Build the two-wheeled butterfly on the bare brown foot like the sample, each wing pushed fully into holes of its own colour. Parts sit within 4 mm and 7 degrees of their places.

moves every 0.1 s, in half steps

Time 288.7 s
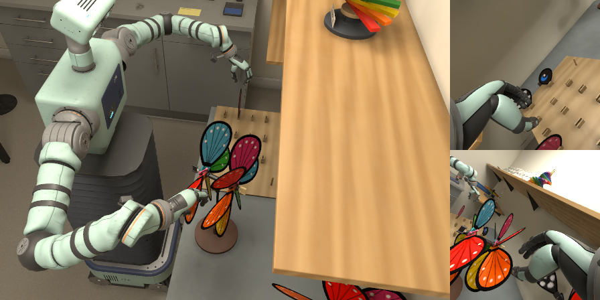C549 R487692372528590532575459552026t513520604i520559606m505558605e399703346 L522739554502600495403503523026t512480604i520441605m505442605e441707606

L506560580508482501500
L506566567506484501500
L505572553504490499500
L503572542504494499500
L502558527
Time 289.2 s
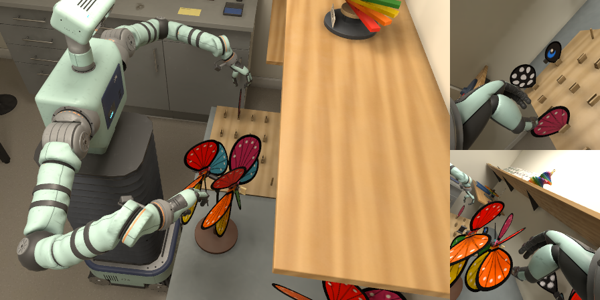C549 R487692372528590532575459552026t513520604i520559606m505558605e399703346 L524758570501600500401501512026t512480604i520441605m505442605e434713607

L499540514
L499518506500500500500
L498502501
hold
hold
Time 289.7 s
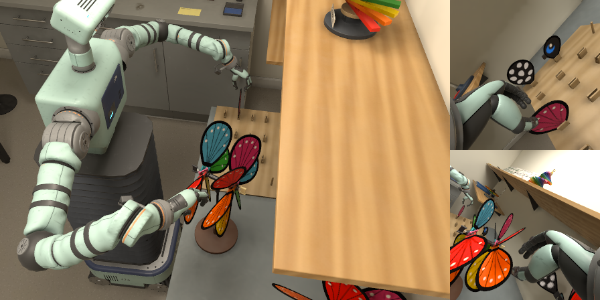C549 R487692372528590532575459552026t513520604i520559606m505558605e399703346 L524762571501600500401501512026t512480604i520441605m505442605e433716606

hold
hold
L499498498
hold
hold
